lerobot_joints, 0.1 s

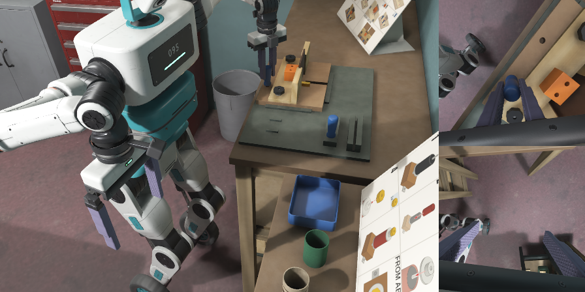R joints -4 105 26 105 -69 106 -158, 346 -448 1101, 0 0 -100, 0 -100 0, 128. L joints 104 103 -99 140 91 -95 5, 255 381 935, 1 0 -100, 54 84 1, 28. Torso joints 356. Base. Camera 775 -795 1707, -41 64 -65, 87 48 -7
{"right_j1.pos": -4.0, "right_j2.pos": 105.1, "right_j3.pos": 26.0, "right_j4.pos": 105.0, "right_j5.pos": -69.0, "right_j6.pos": 106.3, "right_j7.pos": -158.0, "right_grip.pos": 100, "left_j1.pos": 103.5, "left_j2.pos": 102.8, "left_j3.pos": -98.8, "left_j4.pos": 140.2, "left_j5.pos": 91.0, "left_j6.pos": -94.6, "left_j7.pos": 4.9, "left_grip.pos": 22, "t1.pos": 356.4, "forward.pos": 0.0, "left.pos": 0.0, "turn_left.pos": 0.0}

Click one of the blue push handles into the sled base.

{"right_j1.pos": -4.0, "right_j2.pos": 105.0, "right_j3.pos": 26.0, "right_j4.pos": 105.0, "right_j5.pos": -69.0, "right_j6.pos": 106.3, "right_j7.pos": -158.0, "right_grip.pos": 100, "left_j1.pos": 103.3, "left_j2.pos": 102.8, "left_j3.pos": -99.0, "left_j4.pos": 140.2, "left_j5.pos": 90.6, "left_j6.pos": -94.3, "left_j7.pos": 4.9, "left_grip.pos": 0, "t1.pos": 356.4, "forward.pos": -0.1, "left.pos": 0.0, "turn_left.pos": 0.0}
